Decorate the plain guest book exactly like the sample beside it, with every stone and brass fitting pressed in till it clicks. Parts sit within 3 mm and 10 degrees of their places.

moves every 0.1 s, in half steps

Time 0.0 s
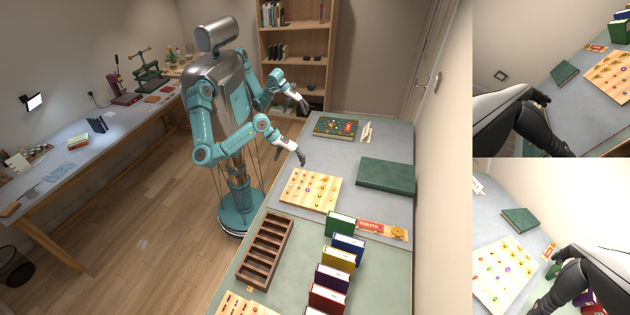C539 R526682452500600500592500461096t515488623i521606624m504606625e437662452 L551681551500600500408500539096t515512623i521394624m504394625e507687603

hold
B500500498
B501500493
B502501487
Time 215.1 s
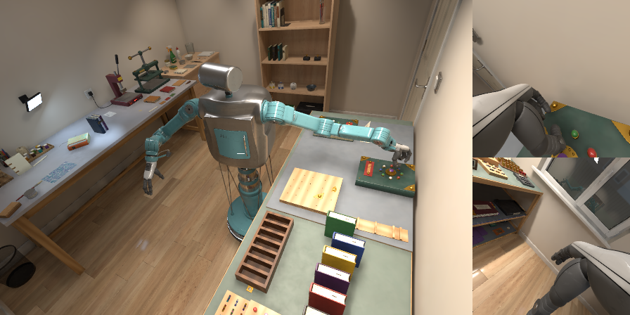C539 R352722479500600500463500407096t515488623i521606624m504606625e346701568 L666732476515594471410501457016t517475607i517431607m507456574e586699529

L384498469510528506500e470530548
L382500470509528504500e472524541
L382500470509528504500e476518536
L382502468509528504500e480514527
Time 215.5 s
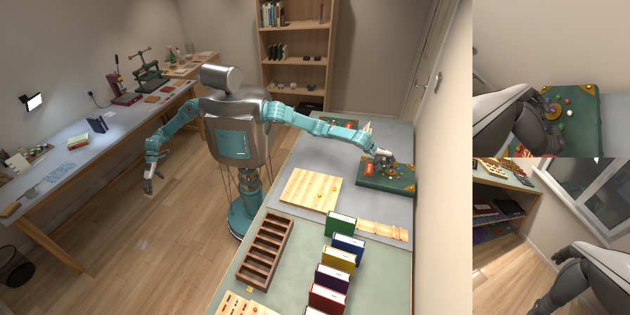C539 R352722479500600500463500407096t515488623i521606624m504606625e346701568 L641732470508596475403502476016t517475607i517431607m506456574e580704538

L382502468509528504500e484512520
L382502470511526504500e489508515
L382500470511526504500e494506508
L382500468509528502500e494506501
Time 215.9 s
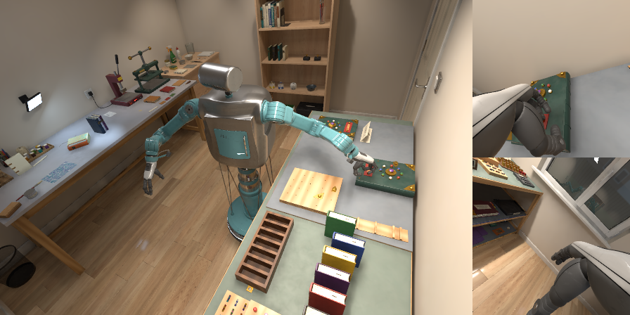C539 R352722479500600500463500407096t515488623i521606624m504606625e346701568 L616732465503598481400502494016t517475607i517431607m506456574e577706542

L382502468509528502500e498504492
L382502468510528500500e504502483
L382500468510528500500e510502471
L382500468510528500500e513502458
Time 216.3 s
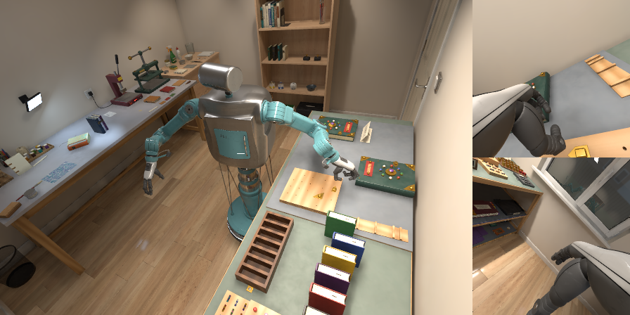C539 R352722479500600500463500407096t515488623i521606624m504606625e346701568 L591732459501599487401503514016t517475607i517431607m506456574e578707539

L382502468510526500500e514502445
L386512467510526500500e512504438
L392524469510528498500e508504439
L421536479510528498500e505500460
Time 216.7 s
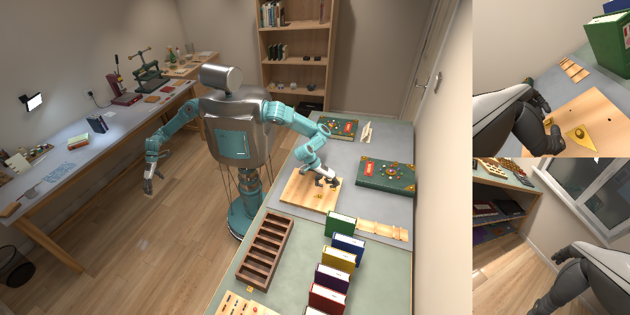C539 R352722479500600500463500407096t515488623i521606624m504606625e346701568 L568736454502600494406504533016t517475607i517431607m506456574e580707527

L456542487508526498500e505496487
L482534494506522499500
L493522497506516499500
hold
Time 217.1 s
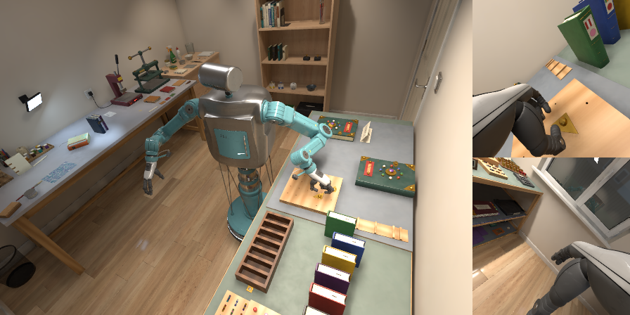C539 R352722479500600500463500407096t515488623i521606624m504606625e346701568 L565742453503600499411504546016t517475607i517431607m506456574e581706526

L500502500500504500500
L500500500
hold
hold
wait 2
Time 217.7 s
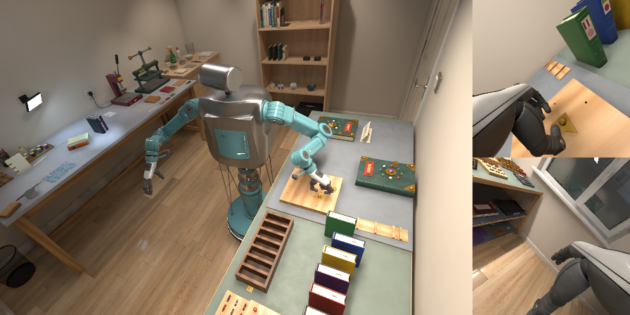C539 R352722479500600500463500407096t515488623i521606624m504606625e346701568 L564742453503600498412504547016t517475607i517431607m506456574e581706526

L494512493t501495499i501505500
L489522488
L492526492
L497522497t500498500i500505500
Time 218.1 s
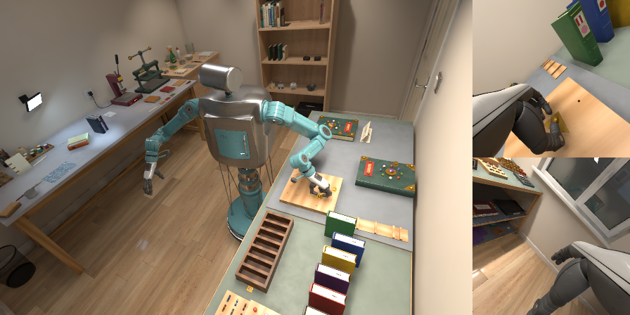C539 R352722479500600500463500407096t515488623i521606624m504606625e346701568 L563746451503600498412504547009t518470606i518436607m506456574e580707525

L500514500
Lt500498500i500505500
Lt500497500i500505500
Lt500497500
Lt500501500i500501500
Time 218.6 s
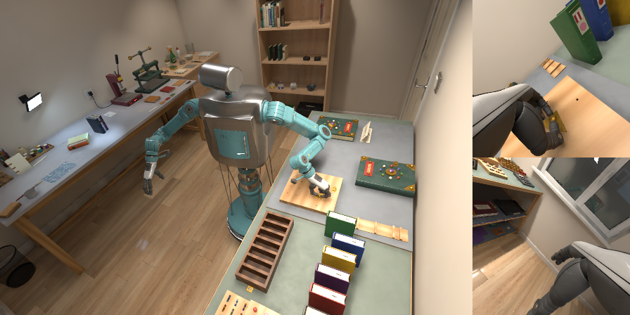C539 R352722479500600500463500407096t515488623i521606624m504606625e346701568 L563747451503600498412504547005t517469606i518441608m506456573e580708525

Lt500499499i500502498m500500498
Lm500500497
Lt501497499i501503499m500500497
Lm500500497
Lt500498499m500500497
Lm500500497
Lm500500497
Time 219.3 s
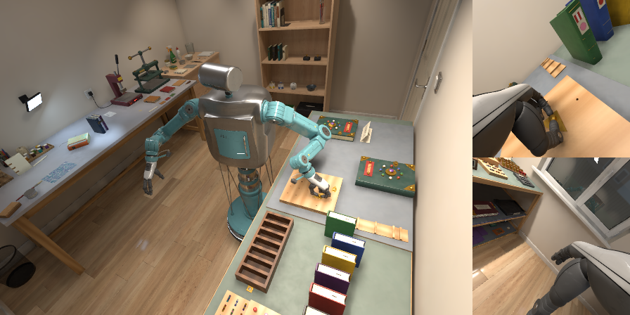C539 R352722479500600500463500407096t515488623i521606624m504606625e346701568 L563747451503600498412504547004t518467606i519441608m506456568e580708525

hold
hold
L500498500
L500494500
L500490500
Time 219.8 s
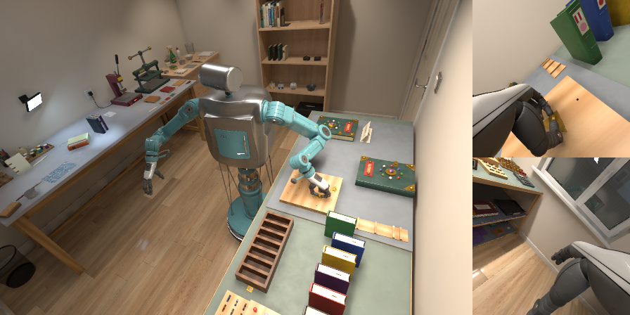C539 R352722479500600500463500407096t515488623i521606624m504606625e346701568 L563747451503600498412504547004t518467606i519441608m506456567e580708525

L500484500
L502474500
L506464501500508500500
L515458505500522500500e519468522
